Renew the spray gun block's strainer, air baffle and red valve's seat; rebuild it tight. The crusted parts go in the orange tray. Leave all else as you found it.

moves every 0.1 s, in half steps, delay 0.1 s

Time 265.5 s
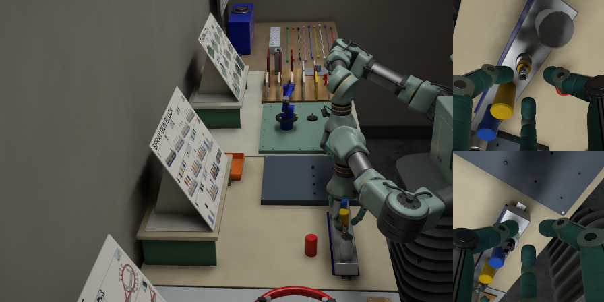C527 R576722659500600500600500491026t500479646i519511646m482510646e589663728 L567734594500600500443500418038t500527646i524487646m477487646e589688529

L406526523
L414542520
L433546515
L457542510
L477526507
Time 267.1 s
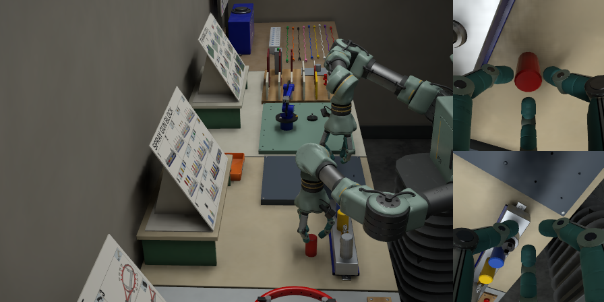C527 R576722660500600500600500491026t500479646i519511646m482510646e589663728 L548750598500600500443500418038t500527646i524487646m477487646e583697538

L502508502
hold
hold
Lt500496500i497501500m503502500
Lt500495500i496502500
Lm504502500
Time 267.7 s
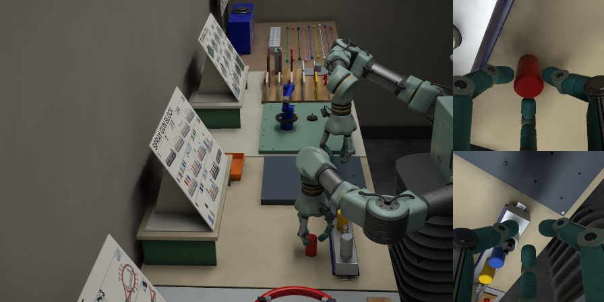C527 R576722660500600500600500491026t500479646i519511646m482510646e589663728 L548752599500600500443500418033t500524646i522488646m479488646e583698538

Lt500495500i497502500m504502500
Lt500495500i496502500m504502500
Lt500498499i497502499m503502499
Lt500492496i489506495m511506495
Lt500486493i482511490m518511490
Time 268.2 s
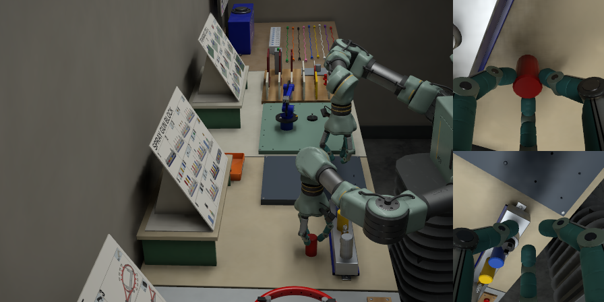C527 R576722660500600500600500491026t500479646i519511646m482510646e589663728 L548752599500600500443500418028t500521647i520489646m481489646e583698538

L504494499t500484493i480511489m519511489
L508474499500492500500t500485493
L514450498500482500500
L524424495500464500500
L535408493500446500500
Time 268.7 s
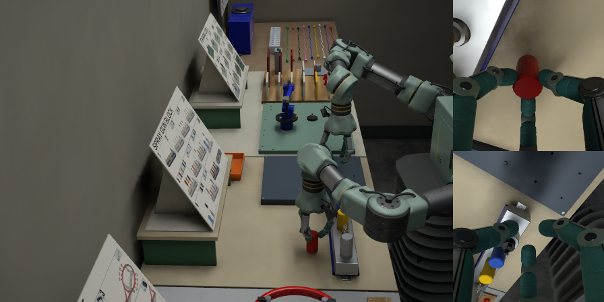C527 R576722660500600500600500491026t500479646i519511646m482510646e589663728 L549746598500600500449500414026t500520646i519489646m482489646e584695537

L543402492500432500500
L551402491500424500500
L557408490500422500500
L563414488500422498500
L567434487500432498500
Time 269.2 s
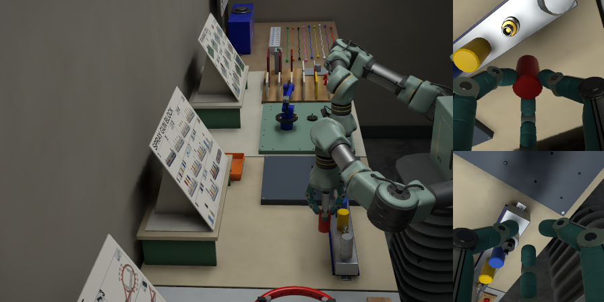C527 R576722660500600500600500491026t500479646i519511646m482510646e589663728 L559727596499600500498500400026t500520646i519489646m482489646e586686534

L567456487500444498500
L559484488500460500500
L547506492500472500500
L529512494500484500500
hold
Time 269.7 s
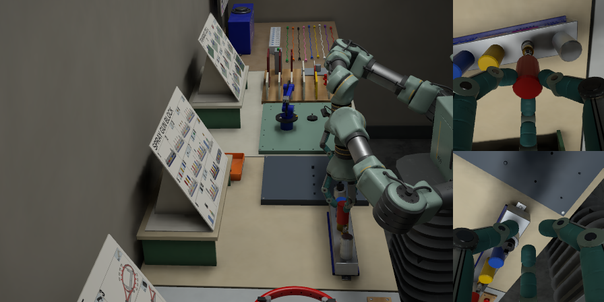C527 R576722659500600500600500491026t500479646i519511646m482510646e589663728 L570724594499600500527500404026t500520646i519489646m482489646e588687530

L506502499
hold
hold
hold
L502514500
L502530500
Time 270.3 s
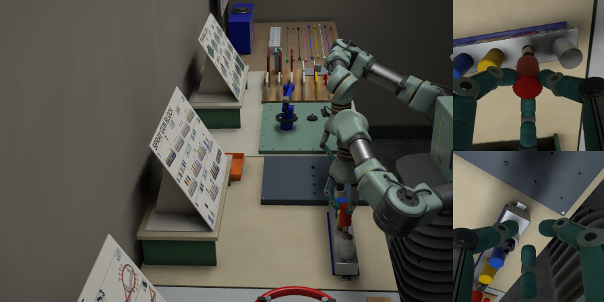C527 R576722659500600500600500491026t500479646i519511646m482510646e589663728 L570725594500600500528500404026t500520646i519489646m482489646e588687530

L502546500
L502552500
L502550500
L504546499
L504536499
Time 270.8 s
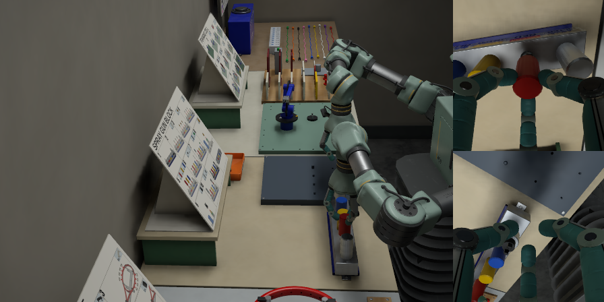C527 R576722659500600500600500491026t500479646i519511646m482510646e589663728 L570735594500600500528500404026t500520646i519489646m482489646e588695529

L502526502
L502516502
L502506502
hold
hold
L502500500500514500500
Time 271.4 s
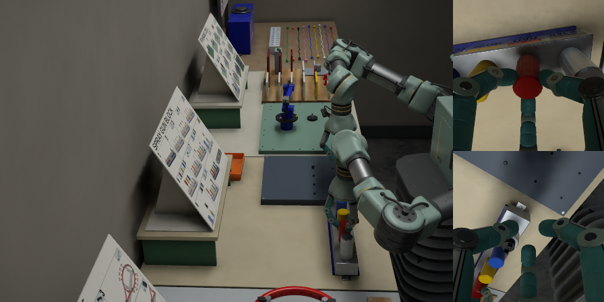C527 R576722659500600500600500491026t500479646i519511646m482510646e589663728 L570738594500600500528500404026t500520646i519489646m482489646e588697529

L502500500500532500500
L502498500500560500500
L502498500500582500500
L502500500500608500500
L502500500500626500500
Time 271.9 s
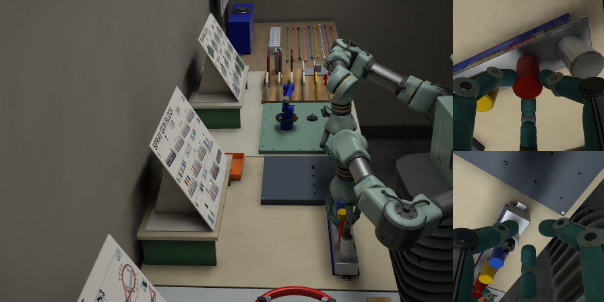C527 R576722660500600500600500491026t500479646i519511646m482510646e589663728 L570738594500600500487500401026t500520646i519489646m482490646e589694528

L502500500500640500500
L504500499500644500500
L504500499500646500500
L504498499500646500500
L504500499498648500500
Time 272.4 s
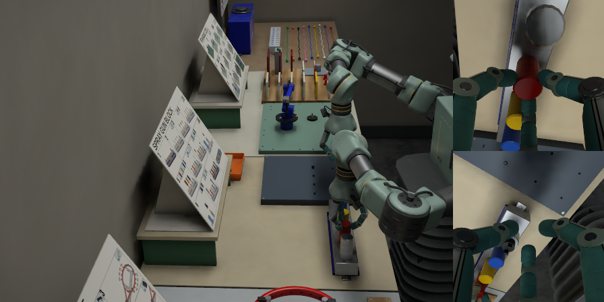C527 R576722660500600500600500491026t500479646i519511646m482510646e589663728 L570738594500600500410500456026t500520646i518488646m481490646e590688527

L504500499498648500500
L504498499498648500500
L504498499500646500500
L504500499500646500500i483512490m520510489
L504500499500646500500
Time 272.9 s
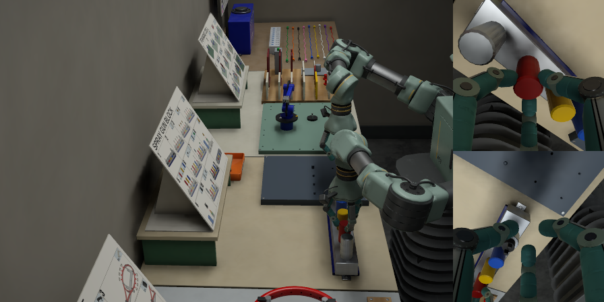C527 R576722660500600500600500491026t500479646i519511646m482510646e589663728 L570738594500600500416500554026t500521646i518489646m481490646e592681527

L504500499500648500500
L502498500500648500500
L502498498500648500500
L502498498500648500500
L502500498498646500500
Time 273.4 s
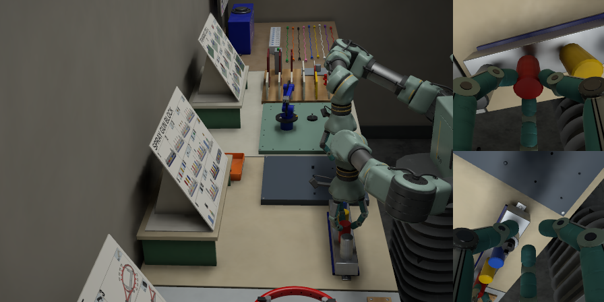C527 R576722660500600500600500491026t500479646i519511646m482510646e589663728 L570738594500600500502500600026t500521646i519490645m482490645e593676527

L502500500498646500500
L502500500500646502500m519509490
L502498500500648500500
L502498498500648500500
L502498500500640500500
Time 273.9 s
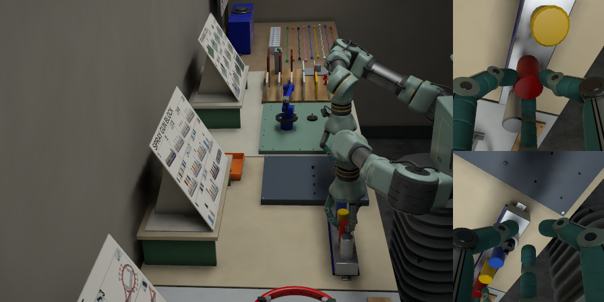C527 R576722659500600500600500491026t500479646i519511646m482510646e589663728 L570739594500600500586500550026t500521646i519490646m482490645e594672528

L502498500500602500500
hold
hold
hold
hold
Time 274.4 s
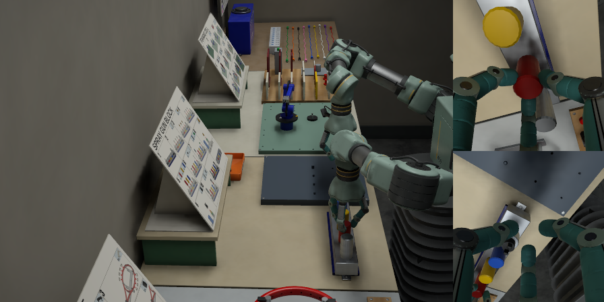C527 R576722660500600500600500491026t500479646i519511646m482510646e589663728 L570739594500600500600500508027t500521646i519489646m482489646e594670528

hold
Lt500492497i491506496m510505496
Lt500499500i499500500m501500500
L502498500500498502500t500502500i501499500m499499500
L502498500500490500500t500503500i502499500m498499500
L502494500500450500500t500503500i502499500m497499500
L502490502500404500500t500502500
L502488502500366500500m499499500
L502488502500348500500t500502500i501499500m499499500
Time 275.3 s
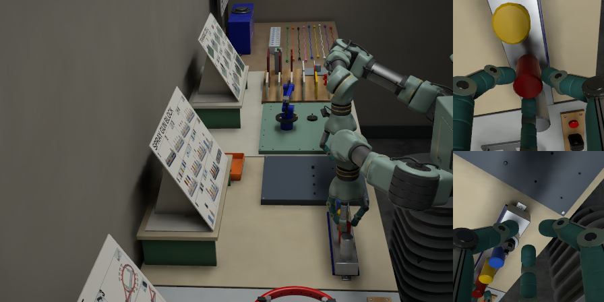C527 R576722659500600500600500491026t500479646i519511646m482510646e589663728 L570738594500600500593500538034t500525646i522488646m478488646e594671528

L502492502500342500500i501499500m499499500
L502494502500340500500t500502500i501499500m498499500
L502496500500340500500
L502496500500340500500
L502496500500340500500
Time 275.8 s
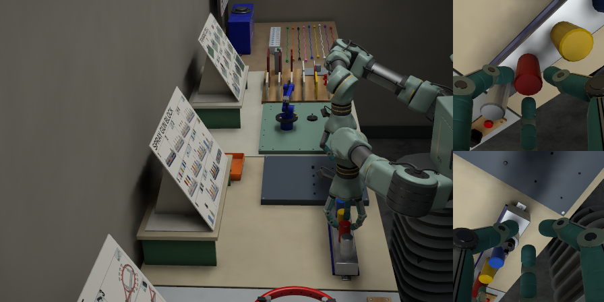C527 R576722660500600500600500491026t500479646i519511646m482510646e589663728 L570737594500600500509500600038t500527646i523487646m477487646e593675527

L502498502500338500500
L502498502500338500500
L502498502500338500500
L502498500500340500500
L502498500500340500500
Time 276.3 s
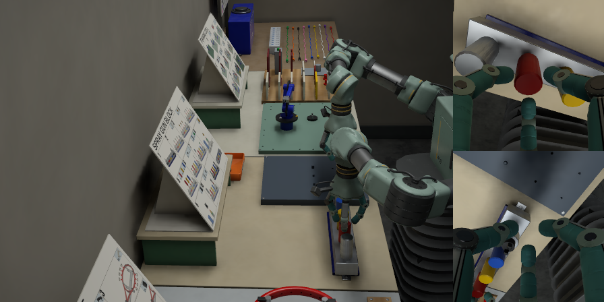C527 R576722659500600500600500491026t500479646i519511646m482510646e589663728 L570737594500600500414500551038t500527646i523487646m476486646e592681527

L502498500500340500500
L504498501500340500500
L502498502500340500500e489538508
L502498502500340500500
L502502502500338500500
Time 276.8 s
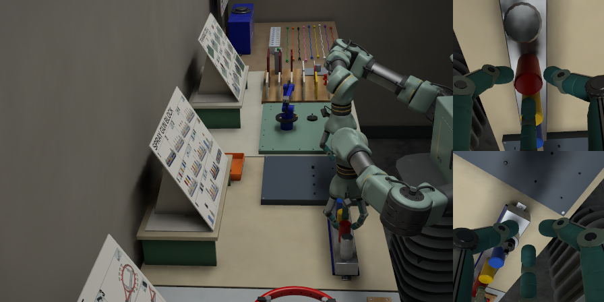C527 R576722659500600500600500491026t500479646i519511646m482510646e589663728 L570737594500600500416500445038t500527646i523487646m476486646e590688527

L502504500500338500500
L504506499500340500500
L502506500500348500500
L502504502500390500500
L502502502500436500500
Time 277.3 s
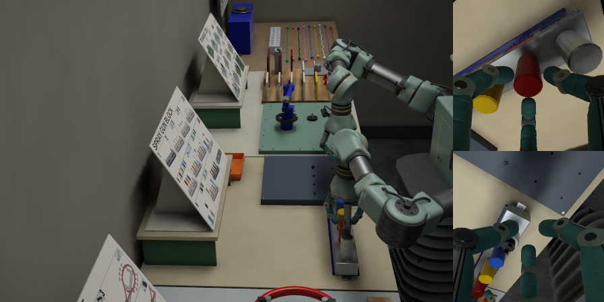C527 R576722659500600500600500491026t500479646i519511646m482510646e589663728 L570738594500600500511500401038t500527646i523487646m476487646e589695528

hold
L502498500500494500500
hold
hold
Lt500495500i496502500m504502500
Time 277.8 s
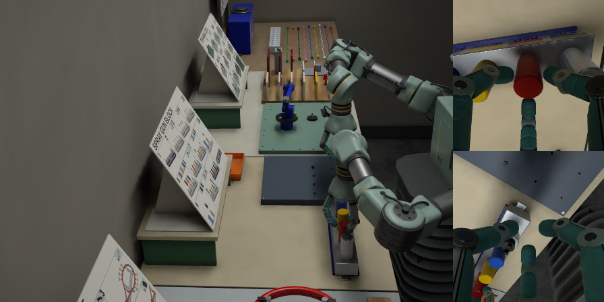C527 R576722659500600500600500491026t500479646i519511646m482510646e589663728 L570738594500600500528500404038t500527646i523487646m476486646e589696529

hold
Lt500495500
Lt500495500i496502500m504502500
Lt500501500i501500500
Lt500499500i499501500m501500500
Lt500492497i491505496m508505496
Lt500487495i484509493m514508493
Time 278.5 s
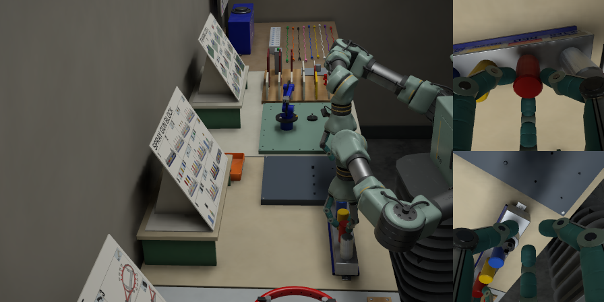C527 R576722659500600500600500491026t500479646i519511646m482510646e589663728 L570738594500600500528500404028t500522647i520489646m481489646e589696529

L504498501500526500500
L502496502500574500500i486508493
L502496502500620500500t500489495i486508493
L502496502500648500500i487509493m514507493
L502496502500656500500
L502496502500660500500t500487494i485510492m516508492
